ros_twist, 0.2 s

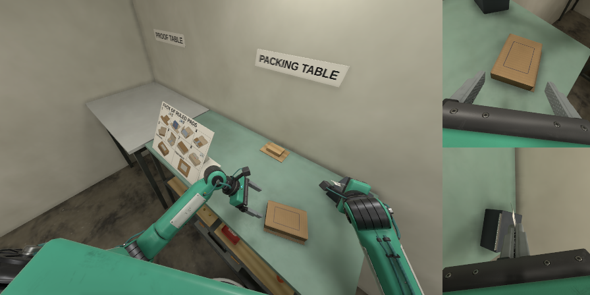R 544 -368 1076, 78 -28 -56, 54 -14 83, 0. L 456 -65 1015, 3 -82 -58, -100 -5 1, 100. Base. Camera 134 16 1592, 71 15 -69, 21 -98 0

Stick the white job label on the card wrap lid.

right_twist: {linear: {x: -0.026, y: 0.064, z: -0.008}, angular: {x: -0.01, y: 0.04, z: 0.73}}
right_gripper: {position: 0.000}
left_twist: {linear: {x: 0.000, y: 0.000, z: 0.000}, angular: {x: 0.00, y: 0.00, z: 0.00}}
left_gripper: {position: 0.100}
cmd_vel: {linear: {x: 0.000, y: 0.000}, angular: {z: 0.00}}
